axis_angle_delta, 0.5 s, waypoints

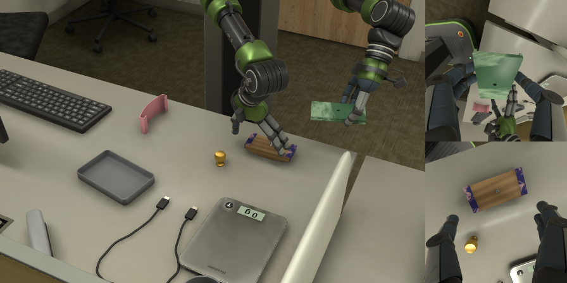R 517 27 68, -13 24 -96, 62 77 11, 126, tips 0 -75 145, 12 74 146, -12 74 147. L 518 239 154, -6 -27 -96, 98 -18 -1, 59, tips 0 38 145, 12 -39 146, -12 -39 146. Base. Camera 1580 -72 907, -78 -1 -62, -1 100 0

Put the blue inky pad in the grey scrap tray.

right position: -0.2 0.8 -0.2; rotation: -0.11 0.15 -0.98 52.8; index: 0.0 -0.1 0.0; middle: 0.0 0.0 0.0
left position: 0.0 0.0 0.0; gripper: 4.4; thumb: 0.0 -1.7 -0.3; index: 0.0 1.5 -0.2; middle: 0.0 1.4 -0.2
base: 0.0 0.0 0.0
